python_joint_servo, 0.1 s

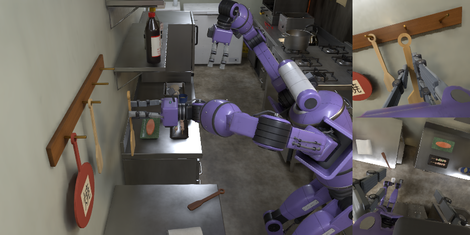R joints 169 88 -90 97 -59 115 -131, 466 -255 581, 20 1 -98, 0 -100 -1, 128. L joints 150 67 -113 107 18 -61 -72, 800 104 525, 100 0 0, 0 -100 -1, 17. Torso joints 401. Camera 643 1163 1132, 0 -86 -51, -100 0 -1
right.servo_j([2.951, 1.543, -1.567, 1.700, -1.031, 2.011, -2.282])
right.gripper.move(0.128)
left.servo_j([2.614, 1.172, -1.965, 1.865, 0.310, -1.059, -1.252])
left.gripper.move(0.017)
torso.move(0.401)

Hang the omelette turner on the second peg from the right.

left.servo_j([2.615, 1.165, -1.962, 1.850, 0.316, -1.050, -1.258])
left.gripper.move(0.000)
